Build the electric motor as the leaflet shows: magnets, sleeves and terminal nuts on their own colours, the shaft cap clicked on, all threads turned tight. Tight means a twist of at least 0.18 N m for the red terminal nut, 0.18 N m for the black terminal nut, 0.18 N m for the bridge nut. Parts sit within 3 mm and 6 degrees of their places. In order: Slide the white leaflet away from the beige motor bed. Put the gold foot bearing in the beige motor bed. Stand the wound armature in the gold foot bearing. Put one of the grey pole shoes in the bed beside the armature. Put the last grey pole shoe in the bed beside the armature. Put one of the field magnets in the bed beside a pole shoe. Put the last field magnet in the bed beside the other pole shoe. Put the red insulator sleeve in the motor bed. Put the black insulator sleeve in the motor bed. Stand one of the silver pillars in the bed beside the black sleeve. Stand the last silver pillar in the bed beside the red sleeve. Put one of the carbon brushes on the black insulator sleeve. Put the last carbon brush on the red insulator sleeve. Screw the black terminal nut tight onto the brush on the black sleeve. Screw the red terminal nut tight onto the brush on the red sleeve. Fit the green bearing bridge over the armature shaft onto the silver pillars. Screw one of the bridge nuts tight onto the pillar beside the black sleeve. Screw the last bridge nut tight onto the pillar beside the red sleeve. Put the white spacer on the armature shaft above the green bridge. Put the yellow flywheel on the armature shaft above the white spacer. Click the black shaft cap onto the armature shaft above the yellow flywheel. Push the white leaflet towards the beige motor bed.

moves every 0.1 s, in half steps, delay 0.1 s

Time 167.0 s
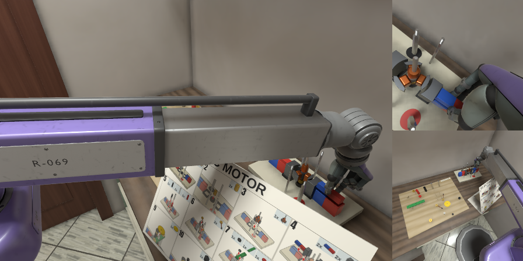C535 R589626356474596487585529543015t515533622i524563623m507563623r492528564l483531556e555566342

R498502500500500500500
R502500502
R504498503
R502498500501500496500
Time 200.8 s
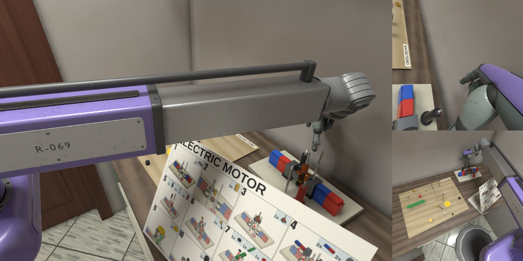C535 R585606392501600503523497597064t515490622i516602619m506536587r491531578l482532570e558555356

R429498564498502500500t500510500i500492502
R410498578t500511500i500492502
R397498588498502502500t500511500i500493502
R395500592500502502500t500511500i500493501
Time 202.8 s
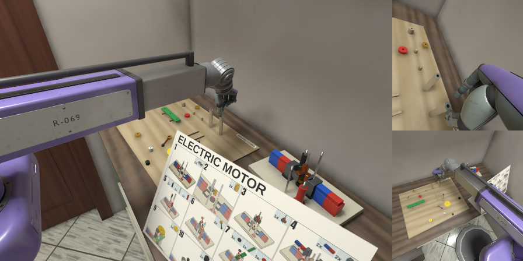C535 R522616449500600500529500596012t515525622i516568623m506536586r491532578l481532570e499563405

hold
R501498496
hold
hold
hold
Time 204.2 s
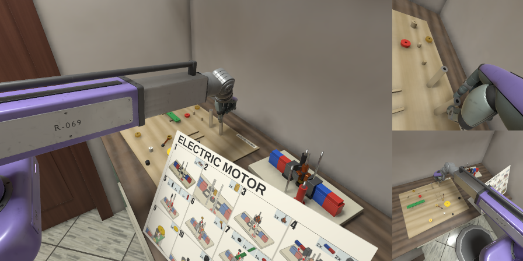C535 R522624450499600500528501596001t516534622i516563622m506536587r491532578l481532570e500570405

Rt501505498i499500500m500500498r500499498l501500499
Rt501511496i501493499m500498496r501499496l502499496
Rt502513495i502487498m500498496
Rt501511496m500498496r500499496l502499496
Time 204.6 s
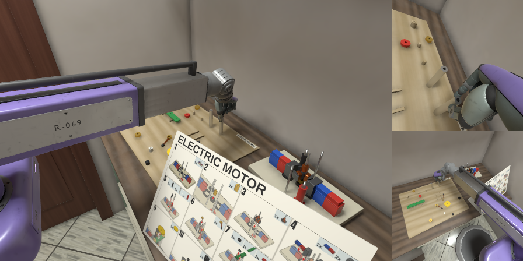C535 R522624450499600500528501596000t515537621i515564622m506536585r491531577l482532569e500570405

Rt502513496i502487497m500498496r500499496l501499496
Rm501498496r500499496l501499496
Rt502514495m501499496r500499496l501500496
Rm500499496r500499496l501500496
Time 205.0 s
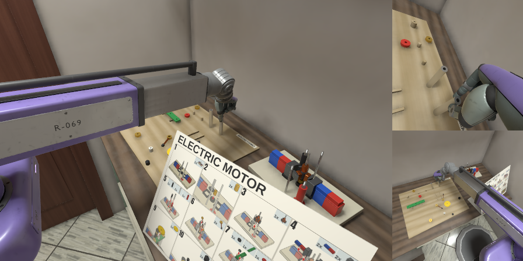C535 R522624450499600500528501596000t515537622i516562622m506533580r492530572l483531563e500570405

R498484498m500499496r500499496
R498460498m500499496r500499496l500500497
R501434496i501489497m500499496r500499496
R503418494
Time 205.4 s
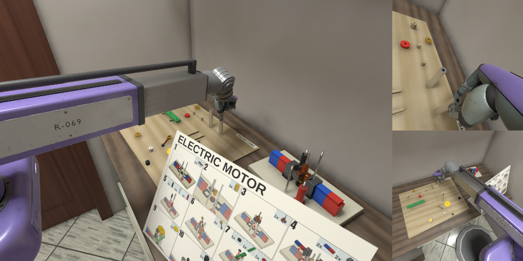C535 R522621450499600500528501596000t515537622i516562622m507532576r492529568l484531559e500568405

R511412488m500500497r500500497
R521412478500502500500
R536418462
R551428449500504500500i502487497m500501498r500501498
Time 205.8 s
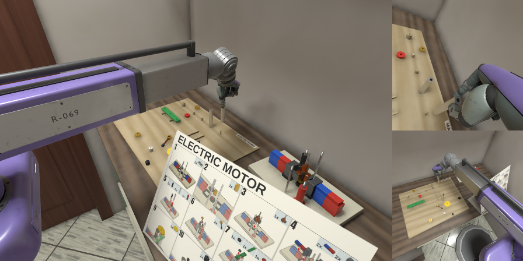C535 R524606448500600500529500596000t515538622i516563622m507532572r492528565l483531557e501554403

R563440435
R574452423500504500500
R581464416500504500500
R588474411500504500500
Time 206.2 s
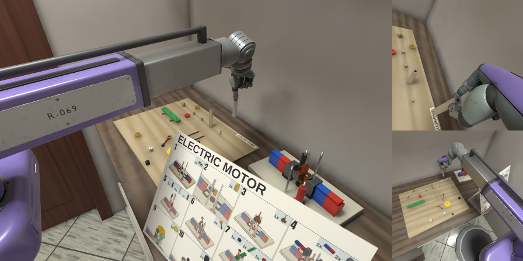C535 R535594437500600500531500595000t515538622i516563622m507533570r492529565l483531557e510544394

R594482406500504500500
R599488401500504500500
R599494399500506500500
R601496397
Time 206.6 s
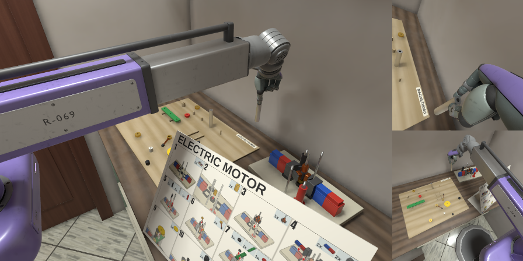C535 R553590420499600500533500594000t515538622i516563622m507533570r492529565l483531557e525541380

R601498397500506498500
R604498396498506498500
R601498397498506500500
R599496401500506500500
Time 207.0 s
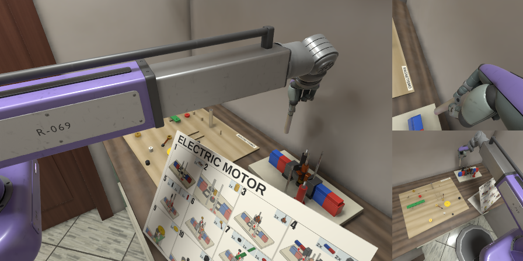C535 R573590400499600500537500593000t515538622i516563622m507533570r492529565l483531557e542541364

R584496414
R564498433500504498500
R539498459
R516498481
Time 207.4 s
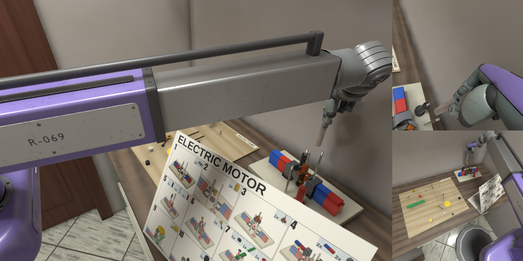C535 R589590384499600501539500592000t515538622i516563622m507533570r492529565l483531557e558541350

hold
hold
hold
hold
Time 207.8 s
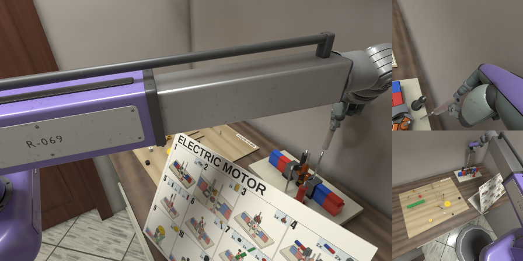C535 R592590381499600500540500592000t515538622i516563622m507533570r492529565l483531557e560541348

hold
R496498501
hold
hold
hold
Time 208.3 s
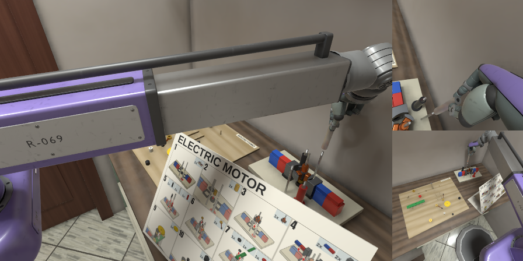C535 R591590382499600500540500592000t515538622i516563622m507533570r492529565l483531557e559541349

R498504498502500498500
R497512495503500494500
hold
R498504498502500498500
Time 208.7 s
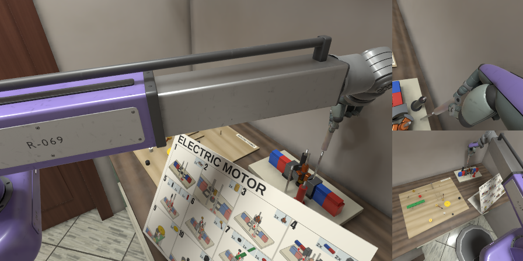C535 R591592382501600502540498592000t515538622i516563622m507533570r492529565l483531557e559542348

hold
hold
hold
R496500497
R496504497
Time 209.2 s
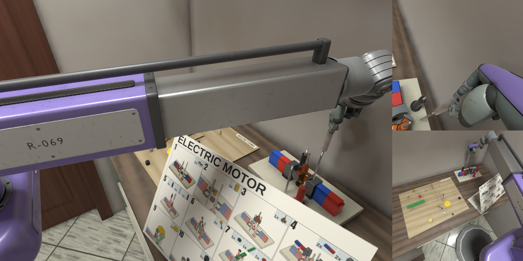C535 R591592382501600502540497592000t515538622i516563622m507533570r492529565l483531557e558543348

R496506497t503513495r499500498
R498508500
R498508500
R498508500
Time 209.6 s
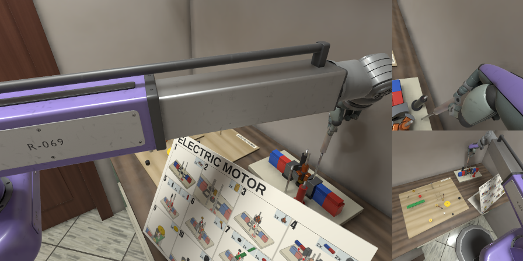C535 R591594382501600502540497592000t516538622i516563622m507533570r492529564l483531557e558545348

R498506498
hold
hold
hold
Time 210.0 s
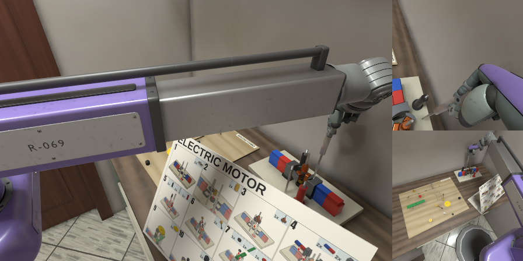C535 R591596381501600502540497592000t516538622i516563622m507533570r492529564l483531557e558546347

R498520500
R498546500
R498568500
R498574498
R498576498
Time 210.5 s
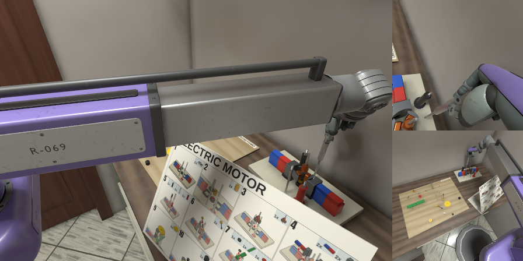C535 R591603382501600502540497592000t516538622i516563622m507533570r492529564l483531557e558553348

R496574497
R496562499
R498546500
R498526500
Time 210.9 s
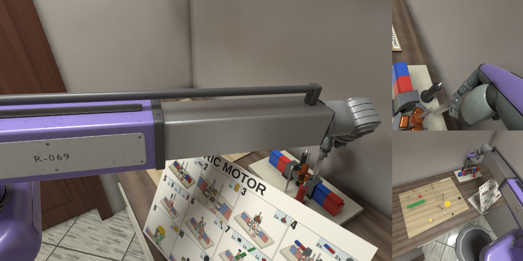C535 R591617381501600502540497592000t516538622i516563622m507533570r492529564l483531557e558565348

hold
hold
hold
hold
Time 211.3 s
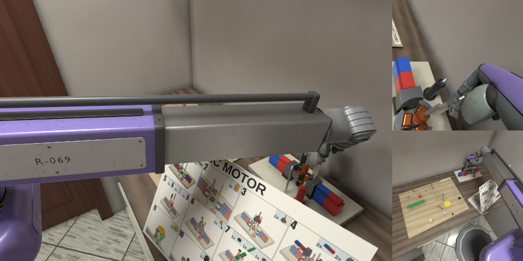C535 R591621382501600502540497592000t516538622i516563622m507533570r492529564l483531557e558568348

Rt501508497i501492498r500500499
R498498498500498498500t500502500i500498500l501500500
Rt500499500i500501500r499500500l499500500
Rr499500500l500500501
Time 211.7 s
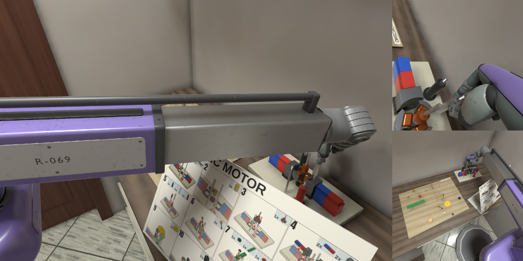C535 R591621382502600502540497592000t516538622i515564622m507533570r492529565l483531557e558568348

Rt500499499r500500499l500500501
Rt500499500i500501500r501500500l501500500
Rt500496500i499504500
Rt500490500i499508500m500500505r500500503l501500504
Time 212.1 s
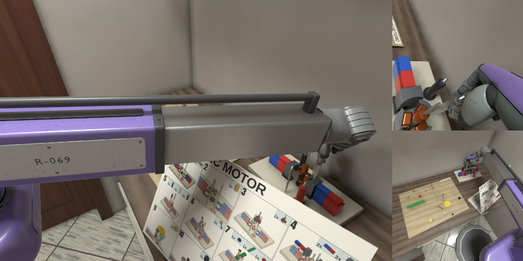C535 R591621381502600502539497592000t515536622i515566623m507533570r492529565l482531557e558568347

Ri500506500m500501507r500499505l500499506
Ri500502500m500502510r499502508l500501507
Rt500497500i500499500r499502506l500501505
R498484500i500498500m499502505r499501504
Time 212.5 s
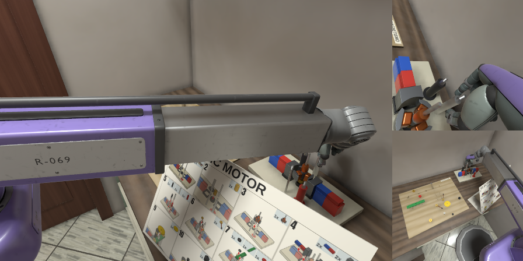C535 R591621381502600502539497592011t515527622i515571623m507534579r492529572l482531563e558568347

R498460500m499501503r500501503l500502504
R493440505m500501503r500501503l500502504
R483432513m500501503r500501503l500501502
R467444532l500500502
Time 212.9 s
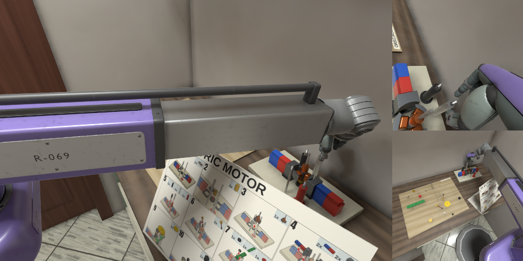C535 R590613382502600502539497592012t515526622i515569623m506536584r491531576l482533567e558563348

R447462553500502502500m500500502
R431480570l500500503
R422486579m500500501l500500502
R419490584500502500500
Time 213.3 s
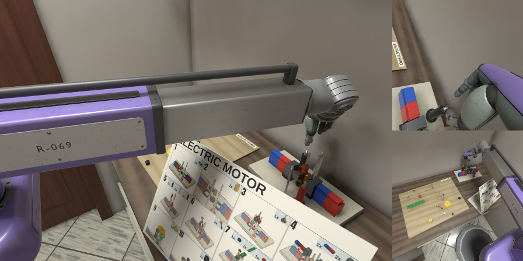C535 R580607393501600502540498592012t515526622i515569623m506536586r491531578l482532569e550556356

R416492588
R412494589500502500500
R409494590
R406496596500502502500
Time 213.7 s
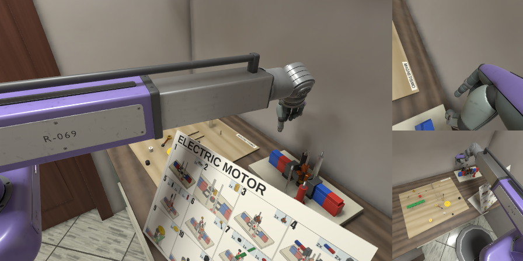C535 R564606410502600502541498591012t515526622i515569623m506536586r491531578l482532570e535555370

R406498598
R403498599500502502500
R404500598
R404500598500502500500
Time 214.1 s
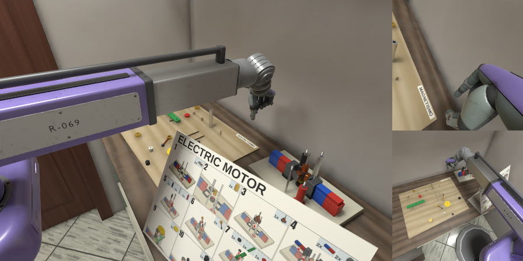C535 R546606429501600501542499591012t515526622i515569623m506536586r491531578l482532570e519555386

R406504596500502500500
R409506592500502500500
R412510589502502502500
R414516585502502502500
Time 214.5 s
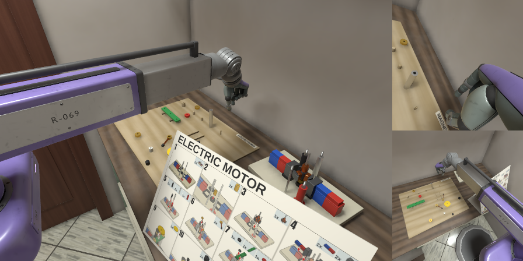C535 R529607447501600500544500590012t515526622i515569623m506536586r491531578l482532570e503555402

R419524582500502500500
R432532568500502500500
R454536546
R475530522
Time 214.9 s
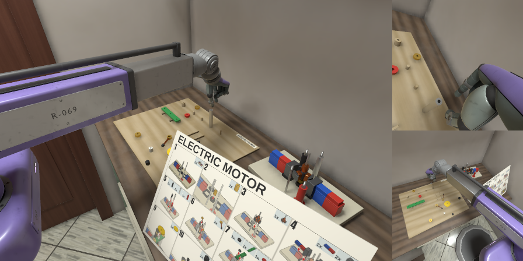C535 R514613462500600500545500589012t515526622i515569623m506536586r491531578l482532570e490559416

R491516506
hold
hold
hold
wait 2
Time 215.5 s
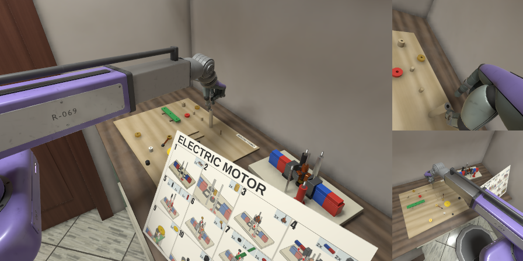C535 R512616464500600500545500589012t515526622i515569623m506536586r491531578l482532570e487563418

R501496496
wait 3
R498516498
R498532500t500501500i500498500
R498542500t500504500i500495499
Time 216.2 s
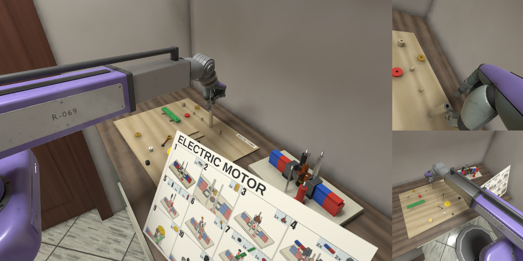C535 R513616464500600500545500589012t515526622i515569623m506536586r491531578l482532570e487563418

R500536500
R501524496t500504500i501496499
Rt500503500i500501500
Rt500503501
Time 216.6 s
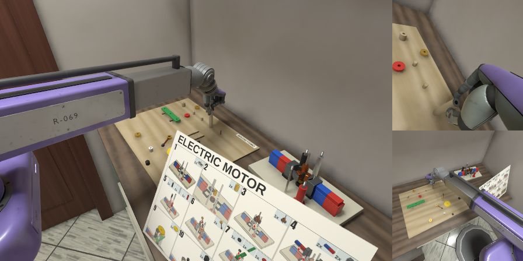C535 R513624464500600500545500589006t515530622i516564622m506536586r491531578l482532570e487570418

R498496498t499504500i499503501
Rt499504500
Rt500505500i500499500
Rt500504500i500496500
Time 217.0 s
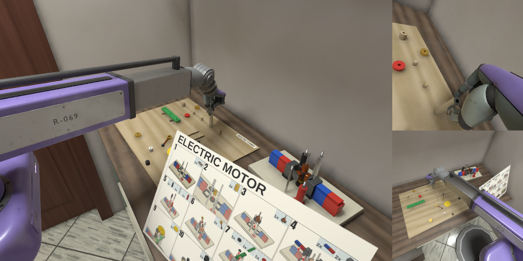C535 R512624464500600500545500589003t515534622i515567623m506536586r491531578l482532570e487570418

Rt500504500
Rt500502500
Rt500503499
Rt501508496i501493499m500499497r500499497l501500498
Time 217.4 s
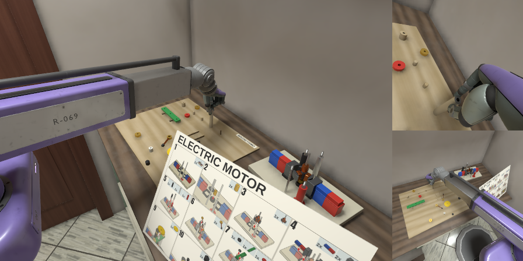C535 R512624464500600500545500589000t515537622i515565623m506536586r491531578l482532570e487570418

Rt502513494i502488497m500498496r500499496l501499496
Rm500498496r500499496l502499496
R500484498t502513495i502487497m500498496r500499496l501499496
R500460498m500498496r500499496l501500496
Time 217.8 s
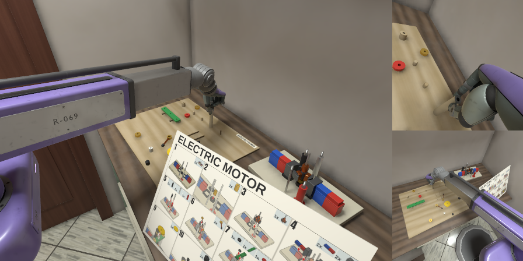C535 R512624464500600500545500589000t515539621i516564622m506535583r491530575l483531566e487570418

R501434496m500499496r500499496l501499496
R501418494m500499496r500499496l501500496
R505414485m501499496r500499496l501500496
R514414470m501499496r500499496
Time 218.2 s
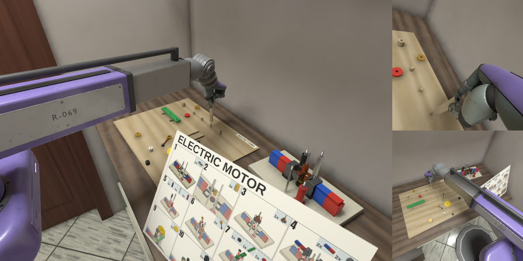C535 R513614464500600500545500589000t515538621i516563622m506533579r492529571l484530561e487561418

R524420450m500499496r500499496l500500498
R533428433m500499496r500500496
R540442418500498502500
R549454406m500500497
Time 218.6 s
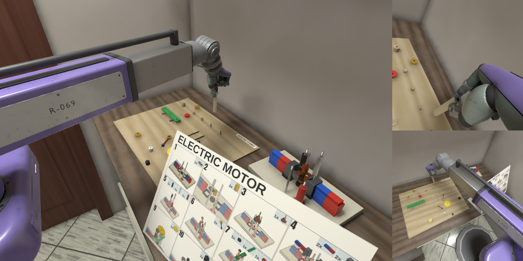C535 R517599456500600500545500589000t515538621i516563622m507532574r492528567l484531557e490549411

R555464396
R556472391500498500500m500501498r500500497
R559480385
R562486378
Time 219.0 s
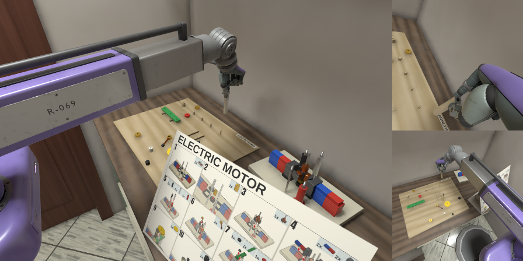C535 R526592438499600501544500590000t515538621i516563622m507532571r492528566l483531557e498543395

R565490376498498500500
R565494374
R566496370
R566498370500498500500
